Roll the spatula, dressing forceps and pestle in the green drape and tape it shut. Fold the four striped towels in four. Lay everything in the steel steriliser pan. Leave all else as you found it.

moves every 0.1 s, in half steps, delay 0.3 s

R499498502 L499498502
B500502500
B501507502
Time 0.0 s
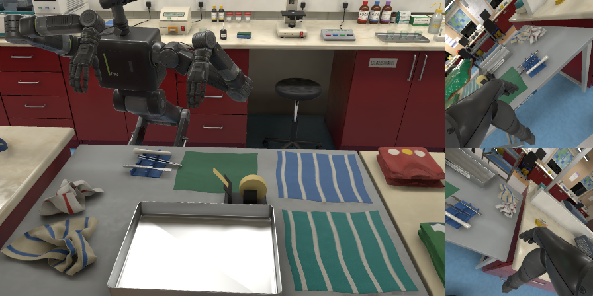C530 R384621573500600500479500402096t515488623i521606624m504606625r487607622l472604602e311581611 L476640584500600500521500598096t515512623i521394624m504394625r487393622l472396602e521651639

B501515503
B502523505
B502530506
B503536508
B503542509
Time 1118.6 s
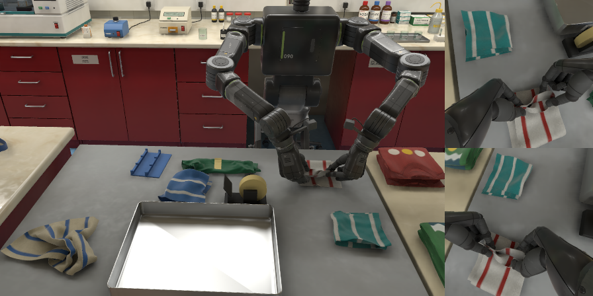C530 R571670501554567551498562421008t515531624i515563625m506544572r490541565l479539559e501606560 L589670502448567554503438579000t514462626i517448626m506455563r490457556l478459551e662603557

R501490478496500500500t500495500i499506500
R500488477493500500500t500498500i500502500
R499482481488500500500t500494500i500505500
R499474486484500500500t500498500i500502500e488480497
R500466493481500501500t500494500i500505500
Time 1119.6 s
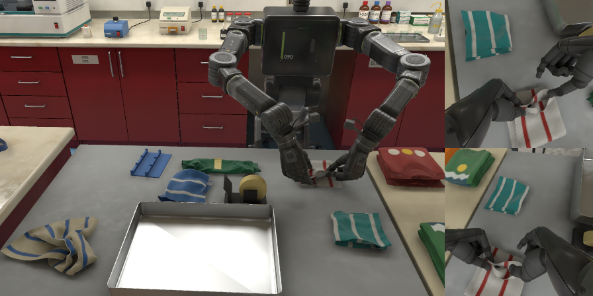C530 R571663492554574541498550413024t515520624i515574625m506544574r490540566l479539559e501602559 L589670502448567554502438579000t514462626i517448626m506455563r490457556l478459551e662603557

R495474520481500501500
R495480520484500500500t500499500
R497484517488498500500
R498488515491498499500
hold
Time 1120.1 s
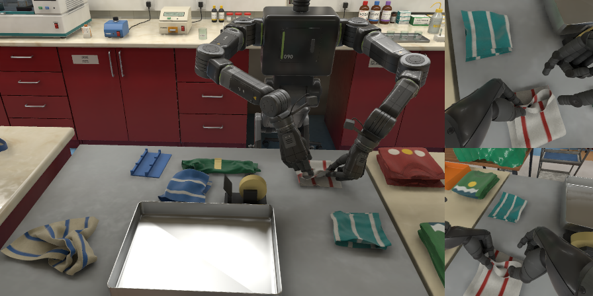C530 R570656494553581526497532405029t515517624i515577625m506544574r490540566l479539559e491596562 L589670502448567554503438579000t514462626i517448626m506455563r490457556l478459551e662603557

hold
hold
R501498510501502498500
R502498517502502497500
R503500527503502495500
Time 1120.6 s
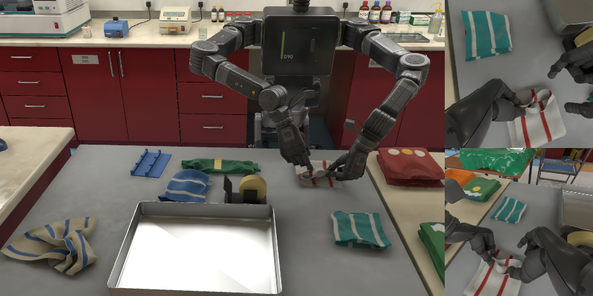C530 R569654497553582521498526403029t515516624i515577625m506544574r490540566l479539559e487594564 L589670502448567554502438579000t514462626i517448626m506455563r490457556l478459551e662604557

R503500534502502492500e483498509
R505502544503504490500
R506502550504504489500
R507506552508502491500
R509508553509502492500
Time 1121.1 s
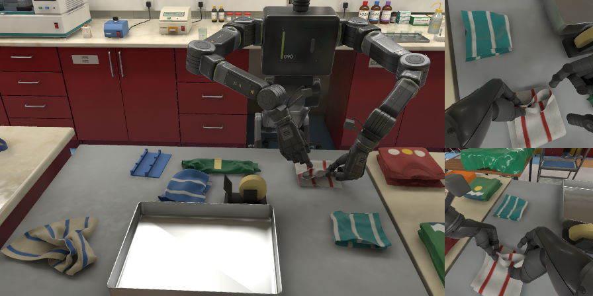C530 R570654502557579521497528404029t515516624i515577625m506544574r490540566l479539559e484594565 L589670502448567554502438579000t514462626i517448626m506455563r490457556l478459551e662603557

R509514553509502496500
R510522552508500498500
R507528543509500501500
R506532534509500501500e503510499
R506532522507500500500e506510497
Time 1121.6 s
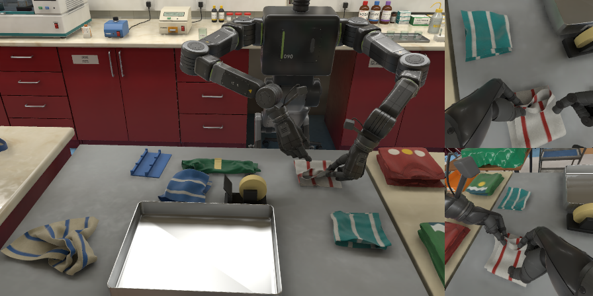C530 R572657514562574524496534406029t515516624i515577625m506544574r490540566l479539559e479596569 L589670502448567554502438579000t514462626i517448626m506455563r490457556l478459551e662603557

R505532515505498499500
R502528508
R501522505503500499500
R501512498
R500502493
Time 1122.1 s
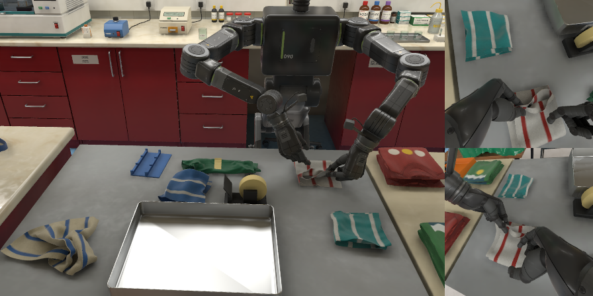C530 R574666521563572530497540408029t515516624i515577625m506544574r490541566l479539559e479599569 L589670502448567554502438579000t514462626i517448626m506455563r490457556l478459551e662603557

R500498488
R499498486
R499500481
R499500474
R499500474
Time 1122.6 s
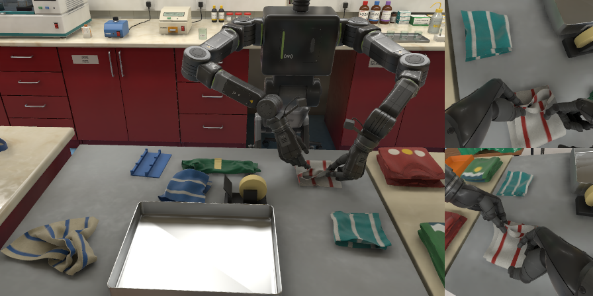C530 R574668519563572530497541409029t515516624i515577625m506544574r490540566l479539559e480601569 L589670502448567554502438579000t514462626i517448626m506455563r490457556l478459551e662603557

R499500474
R499500474
R500500472
R500500472
R497502473e517502491
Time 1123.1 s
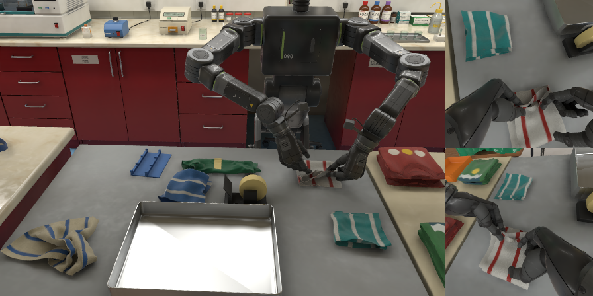C530 R573668513563572530497541409029t515516624i515577625m506544574r490541566l479539559e482602567 L589670502448567554502438579000t514462626i517448626m506455563r490457556l478459551e662603557

R496502475
R496502475
R497498473497500501500
R494494474
R495486476495500501500
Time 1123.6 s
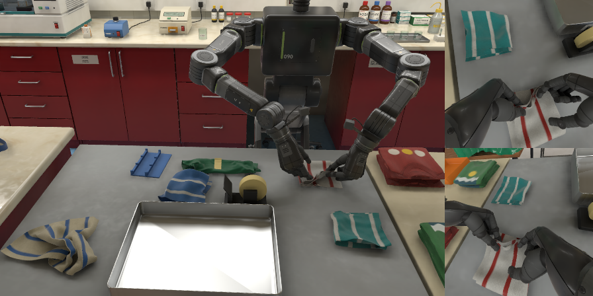C530 R573669505563572530497541409029t515516624i515577625m506544574r490540566l479539559e487603565 L589670502448567554502438579000t514462626i517448626m506455563r490457556l478459551e662603557

R495482481493500500500
R497478489493500500500
R497476498493500500500
R496474502491500499500
R495472504491500499500
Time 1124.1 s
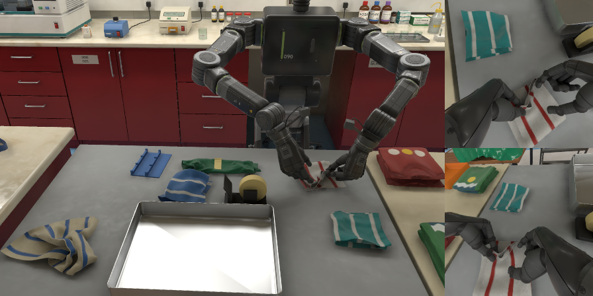C530 R572667499562573528497538407029t515516624i515577625m506544574r490540566l479539559e489603564 L589670502448567554502438579000t514462626i517448626m506455563r490457556l478459551e662603557

R495470504490500501500
R496468502490500501500e489476503
R498470503491500499500
R498472503494500499500
R498478503496500500500
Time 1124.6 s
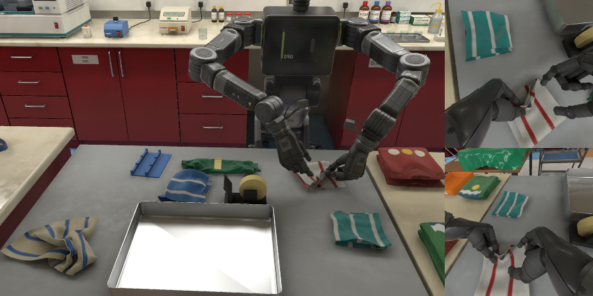C530 R571661499562575522497531405029t515516624i515577625m506544574r490540566l479539559e486600565 L589670502448567554502438579000t514462626i517448626m506455563r490457556l478459551e662603557

R497482501
R499490502497500501500
hold
hold
hold
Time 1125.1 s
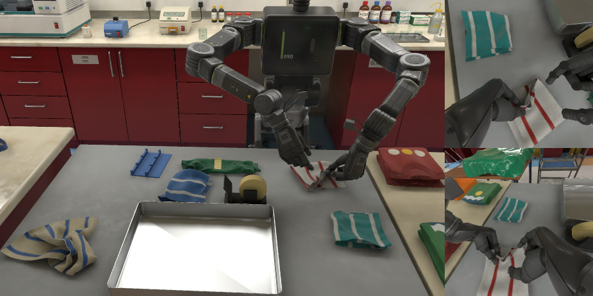C530 R570656499562576519497526404029t515516624i515577625m506544574r490541566l479539559e483596566 L589670502448567554502438579000t514462626i517448626m506455563r490457556l478459551e662603557

R498496503i500501500 L500498500500496500500
R495494504 L501498498500492500500
R494490503496500502500 L503498495502488501500
R493488505495500501500t500499500 L505500491502486501500
R491486508494500503500 L505500491503484499500
R486484508494500503500i500501500 L505502491503484499500
